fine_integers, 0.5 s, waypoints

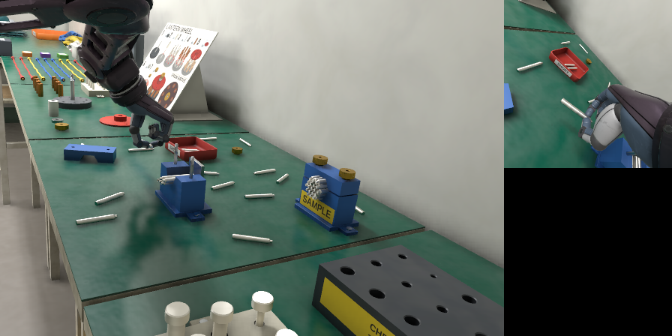R 394 142 56, 0 1 -100, 84 54 0, 0, tips 15 31 89, 16 44 91, 6 37 55, -8 34 49, -18 33 45. Base. Camera 482 -668 312, 13 94 -32, 99 -9 11
39373,14219,5551,-15032,-27513,-90,0,1480,3056,8913,1598,4406,9101,550,3657,5468,-838,3385,4924,-1755,3290,4452,0,0,0

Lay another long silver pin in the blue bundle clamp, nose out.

37472,8106,7505,-24611,-19336,-250,0,1693,4718,7885,1998,2605,7701,549,3757,5305,-892,3575,4724,-1752,3385,4309,-2,-3,0
